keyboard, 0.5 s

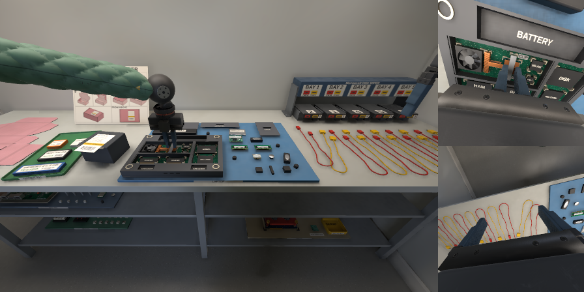R 509 153 376, 0 100 0, -100 0 0, 110. L -184 352 537, 0 100 0, 100 0 0, 15. Head 0 33. Camera 1256, 0 56 83, 100 0 0

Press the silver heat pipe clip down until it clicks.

R> s1 L> x15
